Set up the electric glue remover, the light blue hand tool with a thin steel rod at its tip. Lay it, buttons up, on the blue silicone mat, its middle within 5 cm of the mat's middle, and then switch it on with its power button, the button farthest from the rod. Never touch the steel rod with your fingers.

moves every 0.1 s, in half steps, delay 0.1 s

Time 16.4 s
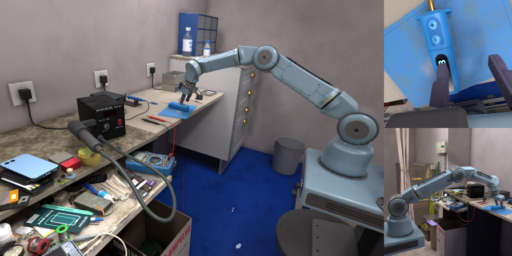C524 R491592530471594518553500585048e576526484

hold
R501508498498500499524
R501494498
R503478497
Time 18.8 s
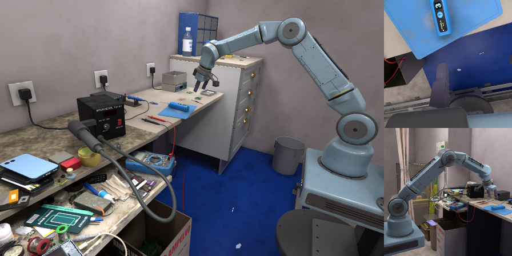C524 R508572519471594518553500585072e592501476

hold
hold
hold
hold
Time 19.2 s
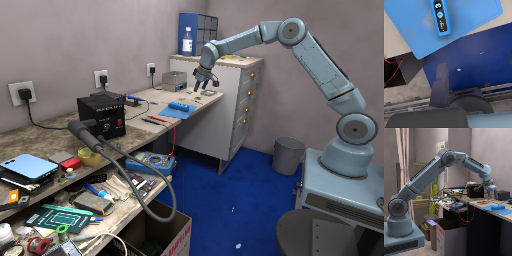C524 R508572519471594518553500585072e592501476

hold
hold
hold
hold
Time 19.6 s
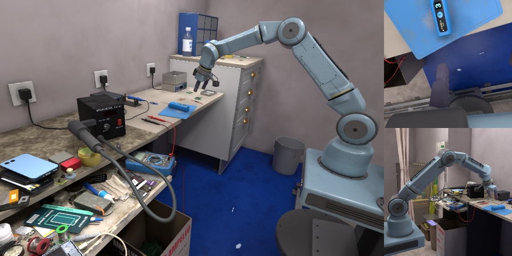C524 R508572519471594518553500585072e592501476

hold
hold
hold
hold
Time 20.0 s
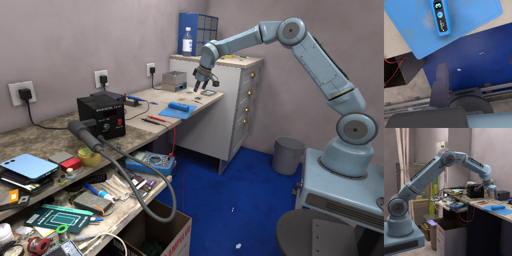C524 R508572519471594518553500585072e592501476

hold
hold
hold
hold
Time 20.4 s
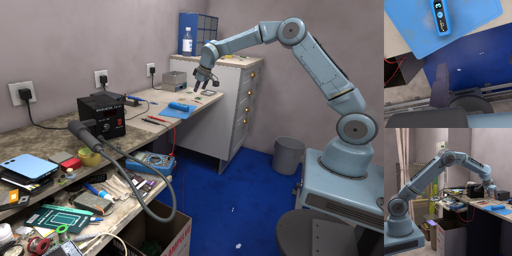C524 R508572519471594518553500585072e592501476

done
